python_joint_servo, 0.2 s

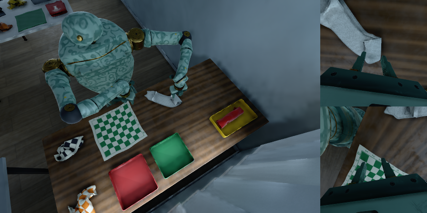R joints 108 3 -108 119 -117 84 -43, 309 31 98, -1 1 -100, 71 70 0, 44. L joints 81 73 -83 116 110 -99 64, 427 358 82, 0 0 -100, 18 98 0, 44. Torso joints 256. Base. Camera 814 -3 1005, -37 21 -91, 50 87 0
right.servo_j([1.882, 0.046, -1.889, 2.074, -2.036, 1.462, -0.757])
right.gripper.move(0.044)
left.servo_j([1.416, 1.278, -1.446, 2.032, 1.913, -1.719, 1.110])
left.gripper.move(0.044)
torso.move(0.256)
base.move(0.000, 0.000, 0.000)

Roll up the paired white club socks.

right.gripper.move(0.043)
left.servo_j([1.376, 1.322, -1.417, 1.974, 1.964, -1.611, 0.924])
